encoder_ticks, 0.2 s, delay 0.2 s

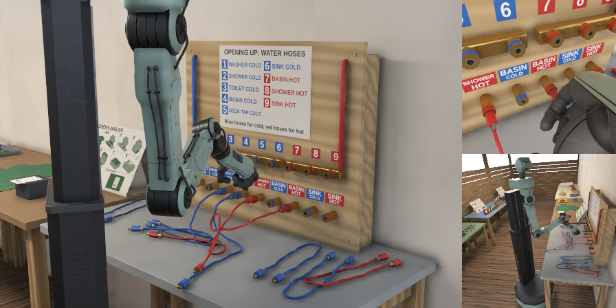R joints -60 2 114 -20 -80 82, 387 438 200, -1 54 -84, 97 -21 -15, 19, tips 22 30 129, 23 83 130, 8 52 89, -14 48 80. Torso joints 780. Base. Camera -115 -1353 683, 26 95 -20, 96 -26 -1
1364,2068,3342,1816,1134,2980,19,22,30,129,23,83,130,8,52,89,-14,48,80,780,0,0,2048

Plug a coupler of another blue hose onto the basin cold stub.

1532,2008,3366,2093,1236,2577,19,22,30,129,23,83,131,8,52,89,-14,48,80,780,0,0,2048
